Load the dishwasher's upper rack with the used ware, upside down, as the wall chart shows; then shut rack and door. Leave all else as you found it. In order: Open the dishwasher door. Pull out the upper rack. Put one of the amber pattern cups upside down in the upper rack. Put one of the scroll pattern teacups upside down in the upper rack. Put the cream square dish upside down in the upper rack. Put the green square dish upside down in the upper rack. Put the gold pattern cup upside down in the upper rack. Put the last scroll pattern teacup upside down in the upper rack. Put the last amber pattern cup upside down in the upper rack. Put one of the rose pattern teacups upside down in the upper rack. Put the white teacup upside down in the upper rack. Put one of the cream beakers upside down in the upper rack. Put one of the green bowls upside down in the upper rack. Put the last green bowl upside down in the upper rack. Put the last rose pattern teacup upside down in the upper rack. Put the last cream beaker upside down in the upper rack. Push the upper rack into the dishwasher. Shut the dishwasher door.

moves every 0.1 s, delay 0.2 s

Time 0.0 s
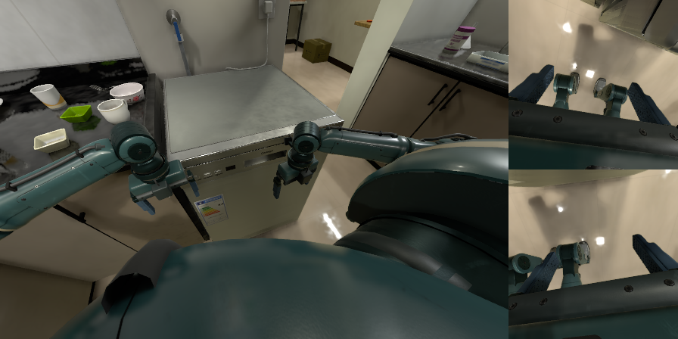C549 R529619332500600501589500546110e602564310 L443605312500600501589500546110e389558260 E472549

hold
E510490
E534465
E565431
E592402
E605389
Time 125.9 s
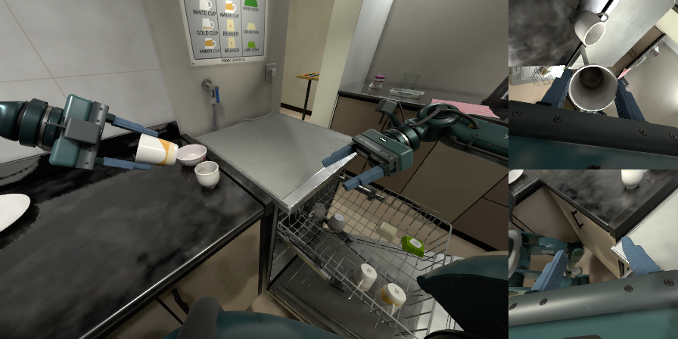C537 R538556325411543484484505599081e626542272 L448545328571553547513425565060e369549248 E486537

R449477496498498518500 L531494490508504486500
R447480498498498518500 L531495490507505486500
R447484500499498517500 L532494491507505486500
R449486502499498514500 L533495492507504487500
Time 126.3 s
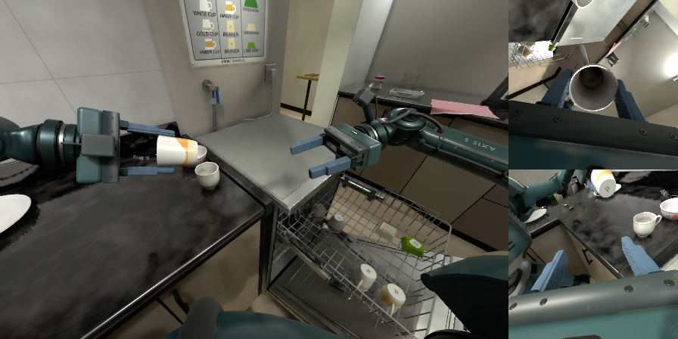C537 R516546322404518479479503598081e621550284 L462543323583532547500417556060e369556247 E486537

R458491503499499509500 L530497496505502491500
R468495503500500504500 L525499499503501495500
R482498503 L515500500
hold
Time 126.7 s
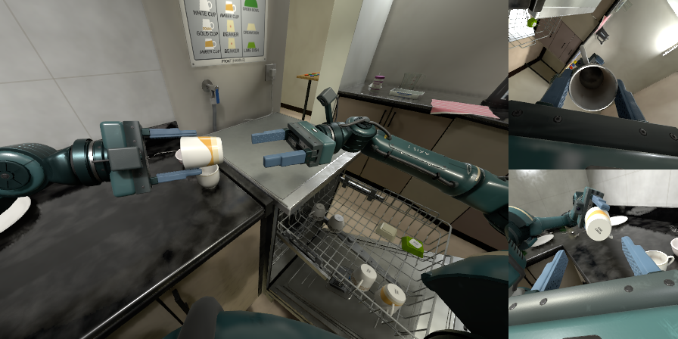C537 R496540323403501476476500597081e610558297 L475541320588514545489414549060e373561252 E486537

hold
hold
R500500500500500501500
hold
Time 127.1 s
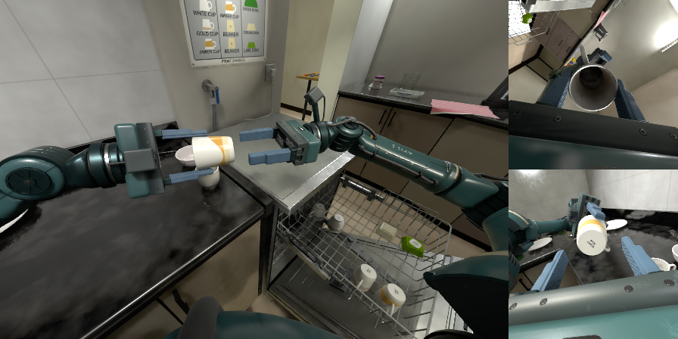C537 R493540324403500476476500597081e609558298 L477541320589513544488413549060e373561253 E486537

L499500501
hold
hold
hold
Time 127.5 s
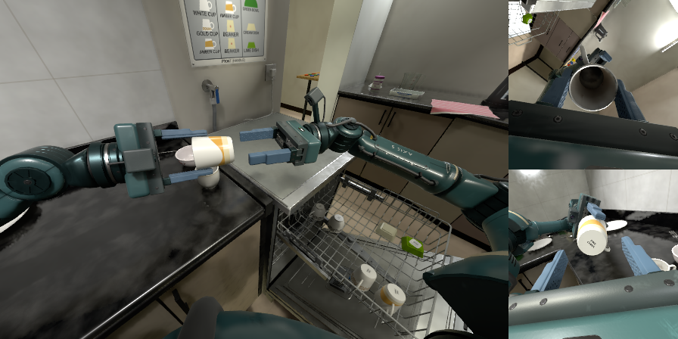C537 R493540323403500476476500597081e609559298 L477541321589513545488413549060e373561253 E486537

R492500497
R483500494
R475500492
R473499492501500500500
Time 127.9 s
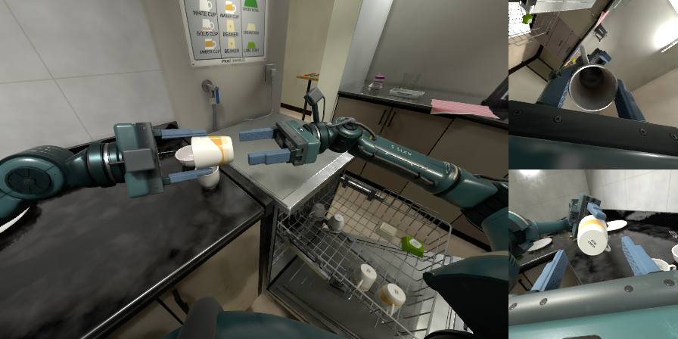C537 R491540323403500476476500597081e607559300 L477541321589513545488413549060e373561253 E486537

R474499493
R478500494
R483500495
R488500497
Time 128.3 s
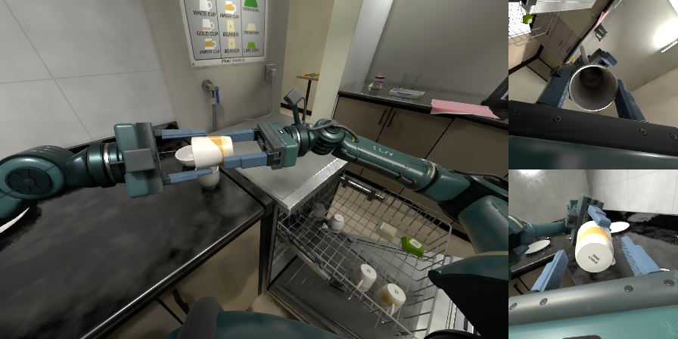C537 R480540320403500476476499597081e600559306 L477541321589513545488413549060e373561253 E486537

R493500498
R498500500
R500500500
R500500500500500500494
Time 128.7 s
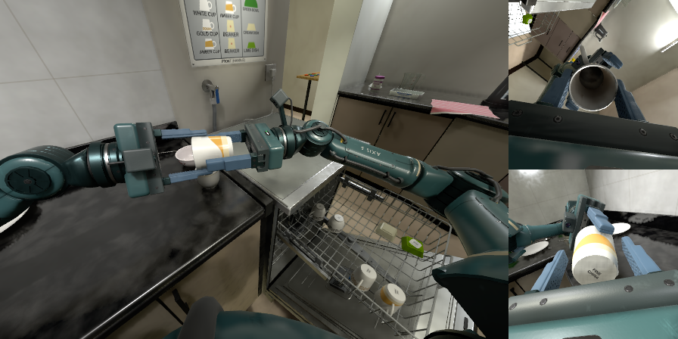C537 R475540318403500476476499597081e598559308 L477541321589513544488413549060e373561253 E486537

R500500500
R500500500500500500494
hold
R500500500500500500494
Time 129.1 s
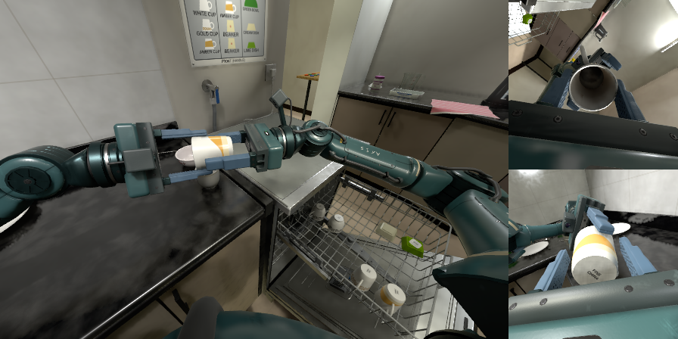C537 R475540318403500476476499597071e598559308 L477541321589513544488413549060e373561253 E486537

hold
R500500500500500500494
hold
R500500499500500500494
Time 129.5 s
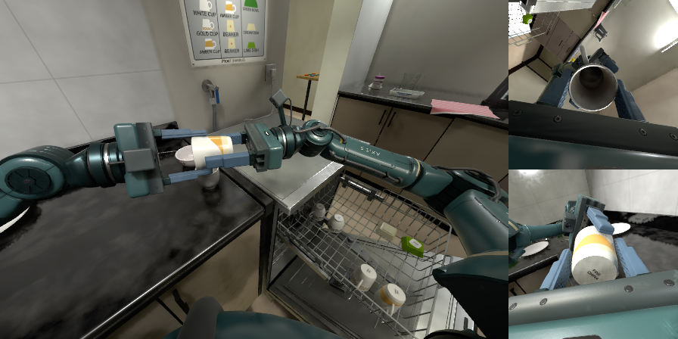C537 R475540319403500476476499597059e598559308 L477541321589513544488413549060e373561253 E486537

hold
hold
hold
L500500501500500500520
hold
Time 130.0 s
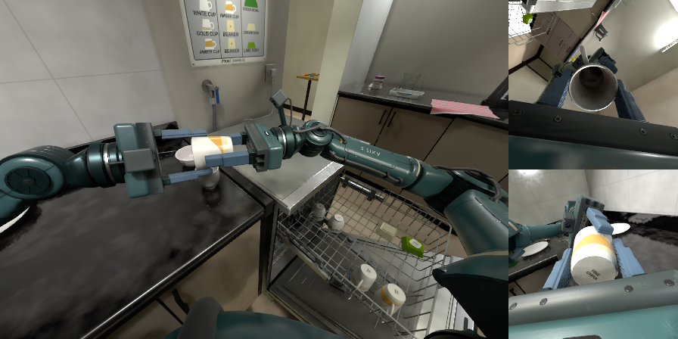C537 R475540319403500477477499597057e598559308 L477541320589513544489413549060e373561253 E486537

hold
hold
hold
hold
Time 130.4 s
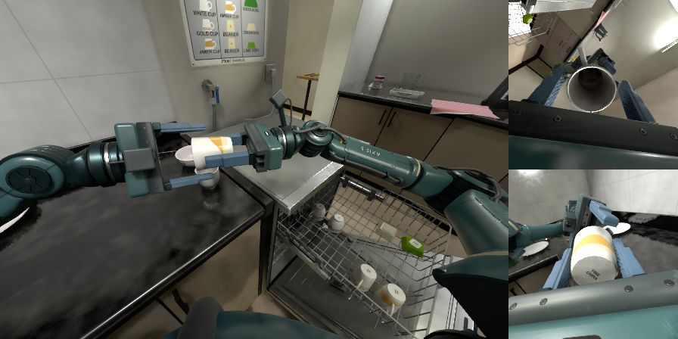C537 R475540318403500476476499597057e598559308 L477541321589513544489413549080e373561253 E486537

R507500502 L494499497
R519500505 L482497491
R533501506500500498500 L468497485499499501494
R545504505501500495500 L456498483499499503500
R552508503501501490500 L449501482497498506494
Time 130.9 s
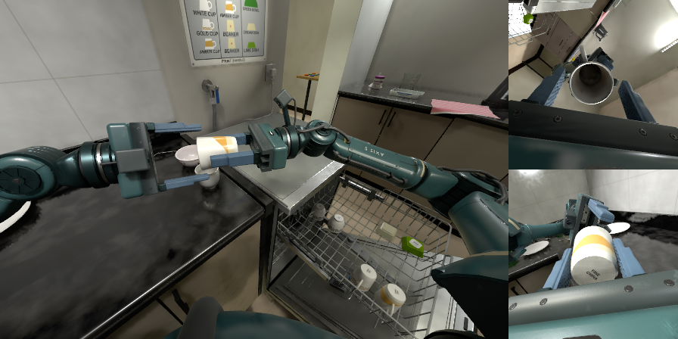C537 R481540320403500476476499597057e603559303 L472540318589513544489413549080e370561245 E486537

R555512502501502485500 L445504484494496511494e486474449
R556515501501502482500 L443506486493494514494
R556519502502502481500 L442507487492493515494
R555522503502503481500 L441509487491493516494
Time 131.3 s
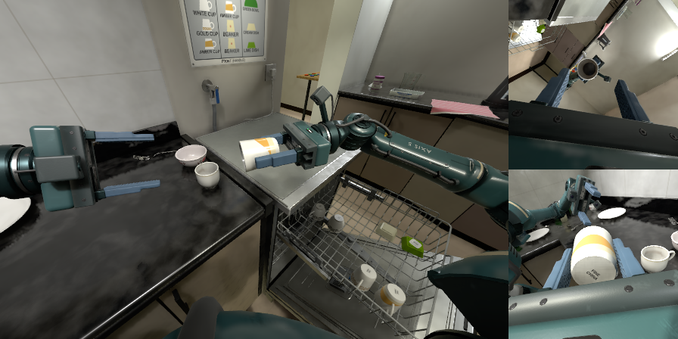C537 R503544321404517479479502598057e618550288 L450542312584526548496416553065e364552224 E486537

R554524504502503481500 L441509487491493517494
R554526505501502481500 L440509488491493517494
R553529506501502481500 L440510488491493516494
R552532507502503481500 L439510488491493516494
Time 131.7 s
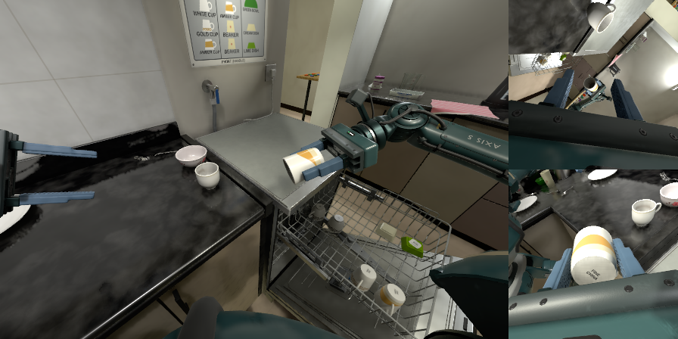C537 R526554322411542484484504599057e625543275 L425545306570550551509423563053e364542210 E486537

R551533508502503481500 L439509487491492517494
R550535509501503481500 L439509487491492517494
R548537510501502481500 L439510487491492517494
R547538512502502480500 L438510487491493517494
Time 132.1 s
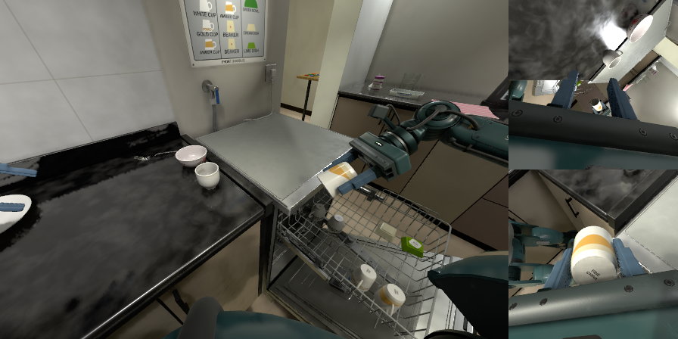C537 R548567326425565489490505599057e627539267 L400549301550571550519435574041e365537204 E486537

R545539513502503481500 L438509487491493517494
R543540514502503481500 L438510487491492516494
R541542514502503481500 L439510487491492516496
R539543514502503481500 L439510487491492517500
